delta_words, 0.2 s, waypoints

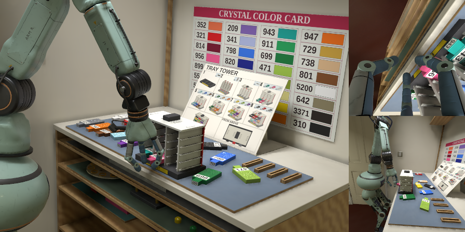R -63 482 1217, 15 98 12, 74 -20 65, 37, tips 0 -26 147, 23 13 146, -23 13 146. Base. Camera 527, 1 26 97, 100 -5 0

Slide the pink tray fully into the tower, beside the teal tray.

R right 11 away 6 tipaway 0 open 1t500500500i501500500m499500500 B500500500
